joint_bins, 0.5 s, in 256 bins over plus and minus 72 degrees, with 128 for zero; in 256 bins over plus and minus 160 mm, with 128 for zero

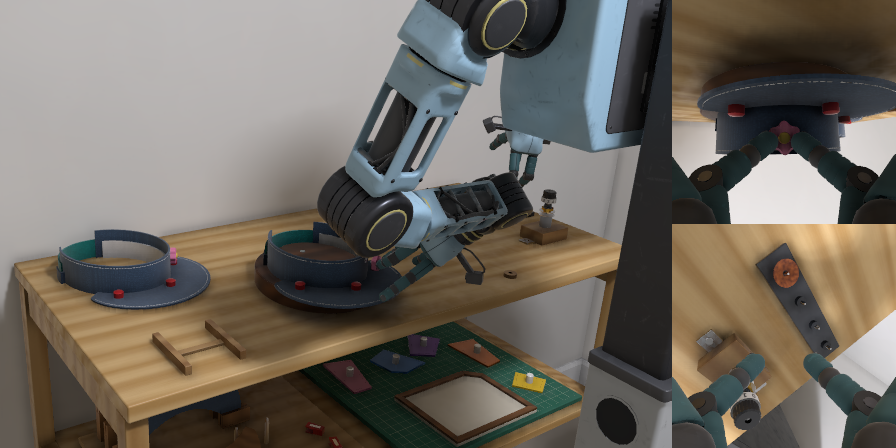R joints 16 56 -32 107 39 -73 65, 492 -336 924, 36 -9 -93, 79 -49 36, 112, tips 19 -89 118, 19 88 118, -19 23 131, -19 -23 131. L joints 19 19 -85 103 -24 -108 20, 339 90 860, 62 42 -66, -54 84 3, 112, tips 18 88 118, 19 -88 118, -19 -12 128, -19 13 128. Torso joints 817. Base. Camera -556 864 1365, 76 -56 -34, -57 -82 5

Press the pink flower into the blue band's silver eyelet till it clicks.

128 128 128 128 128 128 128 255 128 128 128 128 128 128 128 128 128 128 128 128 129 129 128 127 127 128 127 255 128 128 128 128 128 128 128 128 128 128 128 128 128 128 128 128
